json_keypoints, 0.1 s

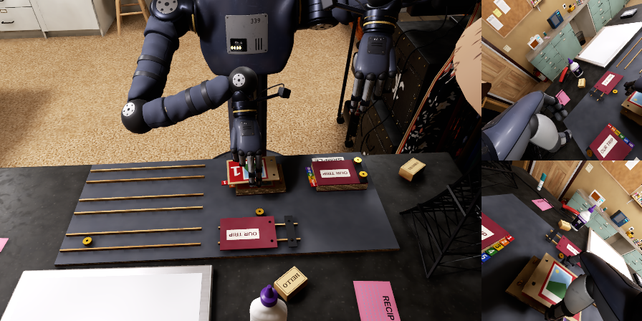R 485 0 825, 3 0 -100, 100 4 3, 87, tips 15 -3 125, 23 99 126, 6 98 126, -10 42 56, -22 42 51. L 528 221 1048, 0 0 -100, -97 25 0, 26, tips 15 -26 124, 24 -67 125, 7 -67 125, -10 -41 66, -21 -39 60. Base. Camera 1180 -25 1491, -74 -1 -68, 2 100 -4
{"right": {"points": [481.8, 0.5, 945.1, 431.8, -2.2, 823.7, 538.4, 2.1, 826.7], "thumb": [14.9, -3.2, 125.0], "index": [23.5, 99.1, 126.4], "middle": [6.1, 97.9, 125.6], "ring": [-10.1, 42.2, 56.0], "little": [-21.8, 41.8, 50.6]}, "left": {"points": [528.3, 220.7, 1168.4, 506.1, 226.6, 1048.4, 550.2, 215.1, 1048.4], "thumb": [15.0, -26.4, 124.3], "index": [23.7, -67.1, 125.5], "middle": [6.8, -66.8, 125.4], "ring": [-9.7, -40.5, 66.1], "little": [-21.1, -38.6, 59.9]}, "base": [0.0, 0.0, 0.000]}

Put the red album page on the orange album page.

{"right": {"points": [480.7, 2.0, 943.4, 437.8, -0.3, 822.3, 529.5, 3.4, 824.5], "thumb": [14.7, 6.5, 126.8], "index": [23.4, 96.0, 127.3], "middle": [6.1, 93.0, 126.0], "ring": [-10.2, 42.4, 55.8], "little": [-21.4, 41.8, 51.1]}, "left": {"points": [528.4, 220.4, 1168.4, 506.2, 226.3, 1048.4, 550.5, 214.8, 1048.4], "thumb": [15.2, -26.5, 124.3], "index": [23.7, -67.6, 125.5], "middle": [6.7, -66.7, 125.3], "ring": [-9.7, -40.6, 66.1], "little": [-20.8, -38.6, 59.9]}, "base": [-0.1, 0.0, 0.000]}
